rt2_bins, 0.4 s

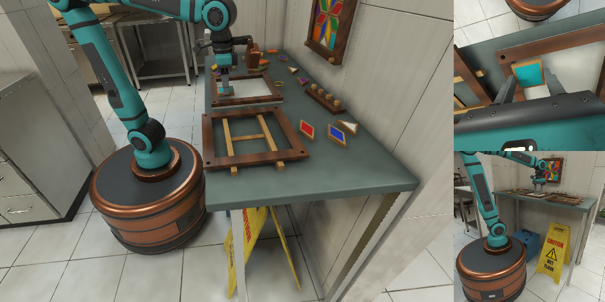R 446 -169 912, 0 0 -100, 2 100 0, 56. Camera 396 -921 1232, 4 78 -63, 99 -10 -6

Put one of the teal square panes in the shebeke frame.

0 127 128 118 128 128 128 148
